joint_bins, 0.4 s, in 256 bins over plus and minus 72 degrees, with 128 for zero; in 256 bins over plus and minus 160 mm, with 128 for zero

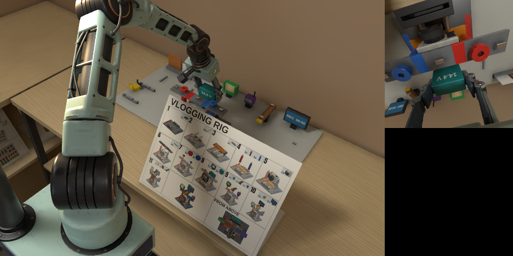R joints -41 53 -39 87 45 32 -15, 679 155 125, 38 0 -92, 0 100 -1, 69. Torso joints 420. Base. Camera -197 -388 912, 60 41 -69, 61 -79 5

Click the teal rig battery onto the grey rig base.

130 132 131 128 132 123 125 110 128 128 128 128
